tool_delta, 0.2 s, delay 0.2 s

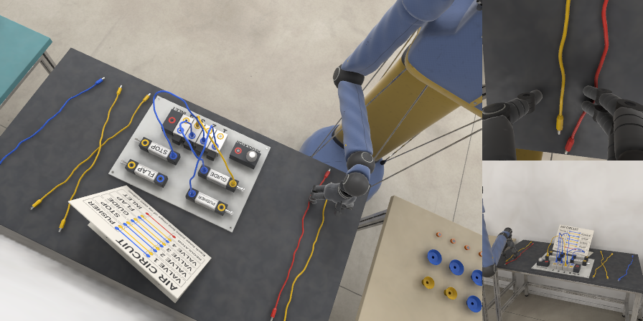R 465 1228 265, 0 100 0, -95 0 32, 74, tips 0 -49 177, 15 47 178, -15 47 178. Base. Camera 1251, 10 94 32, 99 -10 0

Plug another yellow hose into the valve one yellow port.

R476511500500500500501t500500500i500500500m500500500 B500500500
